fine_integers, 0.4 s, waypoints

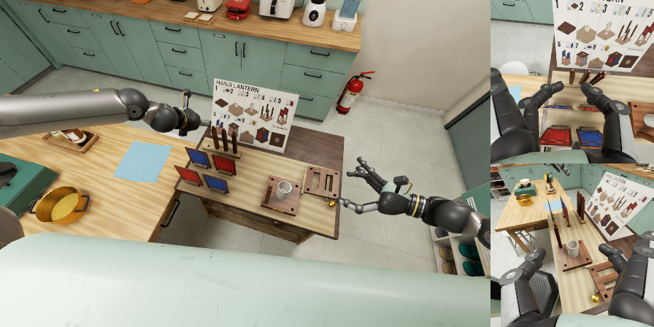R 400 -284 305, 42 83 -37, 90 -44 2, 85, tips 0 -52 145, 23 100 131, 0 50 147, -23 100 131. L 630 229 307, 68 -14 -72, -20 -98 0, 26, tips 0 23 145, 23 -102 129, 0 -21 146, -23 -103 129. Base. Head 6 58. Camera 122 6 849, 52 5 -85, 10 -100 0
40014,-28397,30549,-18699,-11801,-12830,8462,0,-5204,14504,2303,10032,13124,0,5028,14683,-2303,10041,13117,62957,22948,30725,28326,-2925,11374,2643,0,2304,14490,2303,-10242,12939,0,-2109,14619,-2303,-10253,12927,0,0,0,973,10162

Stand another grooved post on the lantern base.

40009,-28443,30534,-18695,-11794,-12830,8515,0,-5295,14519,2303,10260,12893,0,5008,14677,-2303,10273,12894,67704,21771,18825,28336,-2915,11380,2610,0,2317,14486,2303,-10187,12987,0,-2065,14622,-2303,-10157,12992,16,-9,-1,973,10162
